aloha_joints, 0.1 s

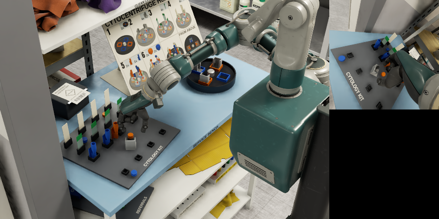R joints 86 31 -102 108 55 -50 51, 509 62 81, -3 2 -100, 76 65 -1, 29, tips 15 16 125, 15 77 125, 6 44 74, -10 40 66, -22 39 59. Torso joints 692. Base. Camera -343 834 1113, 52 -56 -64, -74 -68 0
[1.503, 0.537, -1.781, 1.892, 0.963, -0.873, 0.890, 0.31, 0.015, 0.016, 0.125, 0.015, 0.077, 0.125, 0.006, 0.044, 0.074, -0.010, 0.040, 0.066, -0.022, 0.039, 0.059, 0.692, 0.000, 0.000, 0.000]

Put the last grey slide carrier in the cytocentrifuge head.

[1.477, 0.490, -1.780, 1.867, 0.929, -0.872, 0.900, 0.31, 0.015, 0.016, 0.125, 0.015, 0.077, 0.125, 0.006, 0.044, 0.074, -0.010, 0.040, 0.066, -0.021, 0.039, 0.059, 0.692, 0.000, 0.000, 0.000]
